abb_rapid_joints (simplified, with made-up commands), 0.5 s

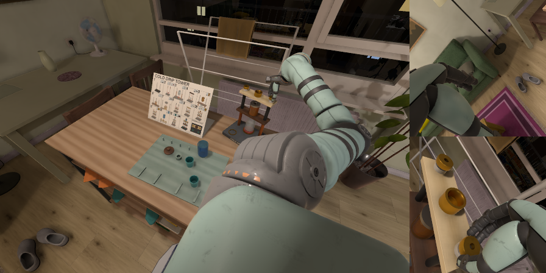R joints -46 55 65 86 78 -85 47, 55 -794 284, 0 1 -100, 34 -94 -1, 25, tips 13 17 104, 20 55 105, 5 55 106. L joints 81 86 -47 106 118 -103 73, 460 318 527, 0 0 -100, -100 0 0, 81, tips 13 10 103, 18 -89 104, 3 -90 105. Torso joints 425. Base. Head -63 46. Camera 29 -73 699, 31 -62 -72, -89 -46 0
T_ROB_R: MoveAbsJ [-45.5,54.5,65.5,85.5,78.4,-85.0,46.8], v10, fine, tool0;
T_ROB_R: g_MoveTo 25.1;
T_ROB_R: Set_thumb [12.8,17.0,104.0];
T_ROB_R: Set_index [20.3,54.6,105.2];
T_ROB_R: Set_middle [5.1,54.7,106.1];
T_ROB_L: MoveAbsJ [81.0,86.1,-46.7,106.1,118.3,-102.9,73.2], v10, fine, tool0;
T_ROB_L: g_MoveTo 80.6;
T_ROB_L: Set_thumb [12.7,10.3,103.3];
T_ROB_L: Set_index [17.8,-89.0,104.3];
T_ROB_L: Set_middle [3.4,-89.5,105.2];
Set_torso [425.2];
Set_base [0.0,0.0,0.0];
Set_head [-62.9,45.8];

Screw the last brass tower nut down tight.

T_ROB_R: MoveAbsJ [-38.1,66.0,52.2,80.7,77.7,-124.1,128.3], v150, fine, tool0;
T_ROB_R: g_MoveTo 5.9;
T_ROB_R: Set_thumb [13.9,31.3,101.7];
T_ROB_R: Set_index [18.7,47.5,103.1];
T_ROB_R: Set_middle [5.0,47.4,102.7];
T_ROB_L: MoveAbsJ [81.1,86.1,-46.6,106.1,118.3,-102.9,73.2], v10, fine, tool0;
Set_base [0.0,0.1,0.0];
Set_head [-62.8,45.8];
